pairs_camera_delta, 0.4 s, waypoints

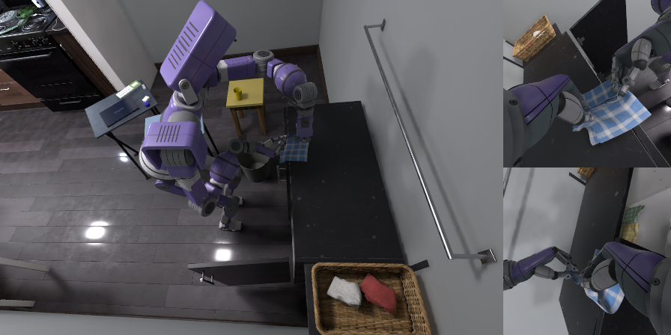R 145 -128 1090, 79 -58 19, 60 80 -6, 0, tips 14 41 124, 25 49 125, 4 52 127, -13 47 122. L 224 -135 1082, 16 29 94, 0 -96 29, 0, tips 14 -38 125, 17 -52 126, 3 -47 126, -12 -47 122. Base. Camera 1750, -15 -52 -84

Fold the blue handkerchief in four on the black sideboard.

R: position x=-2 y=+16 z=+3 rotation rx=+5.2 ry=-1.9 rz=+1.7 thumb thumb_x=+3 thumb_y=+22 thumb_z=-9 index index_x=-5 index_y=-13 index_z=-6 middle middle_x=+1 middle_y=-9 middle_z=-5 ring ring_x=+0 ring_y=+0 ring_z=+0 | L: position x=-1 y=+16 z=+0 rotation rx=+2.8 ry=-0.2 rz=-0.6 thumb thumb_x=+3 thumb_y=-25 thumb_z=-10 index index_x=+2 index_y=+15 index_z=-6 middle middle_x=+1 middle_y=+6 middle_z=-4 ring ring_x=+0 ring_y=+0 ring_z=+0 | base forward=+0 left=+0 turn_left=+0.0
